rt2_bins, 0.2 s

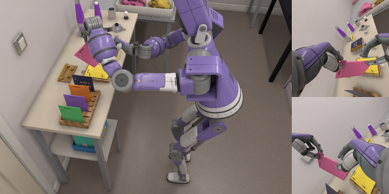R 539 -105 1101, 86 47 -20, 50 -86 14, 22, tips 15 29 124, 21 65 125, 4 66 125, -12 66 122. L 609 -66 1162, 19 1 -98, -51 85 -9, 0, tips 14 -39 124, 24 -52 125, 5 -53 125, -10 -43 55. Base. Camera 162 956 2012, 9 -64 -77, -99 -15 2

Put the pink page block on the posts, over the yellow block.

0 138 134 125 128 126 127 210 128 131 128 128 126 128 128 126 128 129 125 128 128 128 128 128 128 128 255 128 128 128 128 128 128 128 128 128 128 128 128 128 128 128
